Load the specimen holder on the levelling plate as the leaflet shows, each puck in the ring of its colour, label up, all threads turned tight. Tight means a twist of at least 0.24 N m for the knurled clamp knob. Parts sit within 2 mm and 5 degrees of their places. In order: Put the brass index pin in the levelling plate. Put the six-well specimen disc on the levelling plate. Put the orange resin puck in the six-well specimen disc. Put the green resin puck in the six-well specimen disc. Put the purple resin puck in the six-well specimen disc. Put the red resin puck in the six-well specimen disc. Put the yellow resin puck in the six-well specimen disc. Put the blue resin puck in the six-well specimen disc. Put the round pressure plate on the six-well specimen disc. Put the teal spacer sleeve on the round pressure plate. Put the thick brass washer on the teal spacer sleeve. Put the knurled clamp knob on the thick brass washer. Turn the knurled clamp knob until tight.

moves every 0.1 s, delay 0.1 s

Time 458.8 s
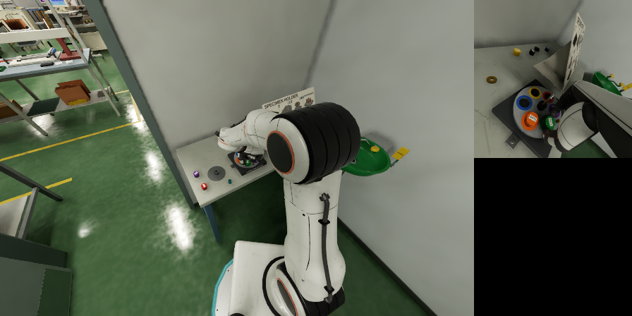C548 R517667396500600500577500564020t521538677i522596678m509563590r485560580l468559573e527539295 E506548

Rm500500508r500498506l502497508
Rm500496508l501498505
Rm500498506r501498504
R500497499m500499505r501498504l500500502
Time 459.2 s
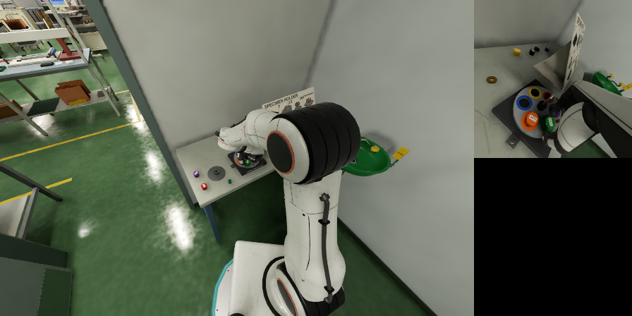C548 R517667396500600500577500564022t521536677i522597678m509560600r486558587l469557581e527539295 E506548

R498491498500499500500r500499504
R493485495500497500500m500501502l501500502
R481485488501492501500m500501502r500501502l501499502
R468490481501487501500m500501502r500501502
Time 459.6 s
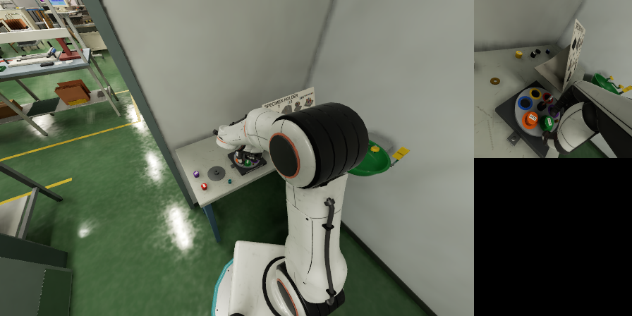C548 R513662393500600501573500569022t521536677i522597678m509561604r486556592l470556583e528537291 E506548

R460494477501485501500
R457498476501484502500m500501501
R457500478501483503500
R456500481501483503500
